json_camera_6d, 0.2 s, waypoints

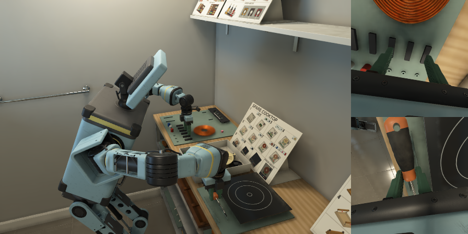R 171 341 1128, 3 89 46, 96 -16 23, 26. L 78 89 1722, 4 91 42, 26 39 -88, 66. Base. Camera 855, -4 -91 -42
{"right": {"position": [0.171, 0.341, 1.128], "rotation": [-0.276, -0.436, 0.856, 0.961, -0.156, 0.230], "gripper": 0.026}, "left": {"position": [0.078, 0.089, 1.722], "rotation": [0.966, -0.144, 0.216, 0.256, 0.392, -0.883], "gripper": 0.066}, "base": [0.000, 0.000, 0.000]}

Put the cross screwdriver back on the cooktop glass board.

{"right": {"position": [0.170, 0.350, 1.132], "rotation": [-0.279, -0.438, 0.855, 0.960, -0.159, 0.232], "gripper": 0.000}, "left": {"position": [0.078, 0.088, 1.722], "rotation": [0.966, -0.145, 0.214, 0.255, 0.392, -0.884], "gripper": 0.066}, "base": [0.000, 0.000, 0.000]}
